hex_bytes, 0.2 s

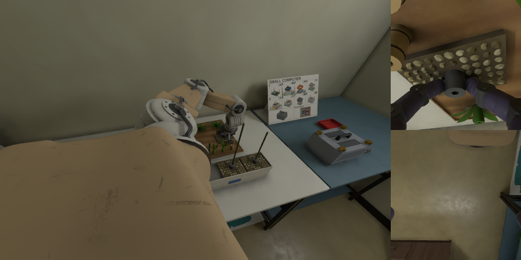R 379 308 -185, 0 100 0, -23 0 97, 126, tips 0 -74 146, 0 74 147. L 178 583 634, 0 87 50, -100 0 0, 20, tips 0 18 146, 0 -19 147. Base. Head 77 40. Camera 615, 0 65 76, 100 0 0

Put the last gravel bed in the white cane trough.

800800800800800800000800800800800800800800800800800800800FF98007457B18008FD793800800800800800
